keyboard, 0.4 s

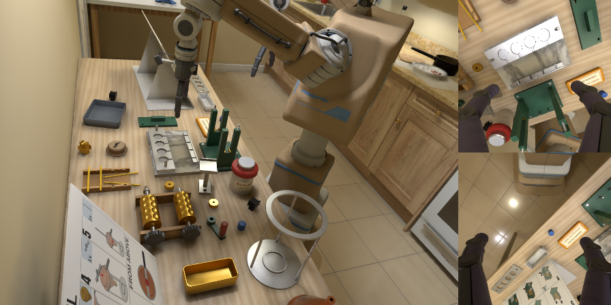R 203 427 1118, 0 100 0, -53 0 -85, 126, tips 0 -74 146, 0 74 147. L -61 482 862, 1 100 2, 6 -2 100, 103, tips 0 60 146, 0 -59 147. Base. Camera 671, 11 59 80, 98 -18 0

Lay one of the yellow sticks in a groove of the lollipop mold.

L> a48 f55 s49 i2 q30 x26 thumb 0 -8 0 index 0 12 0
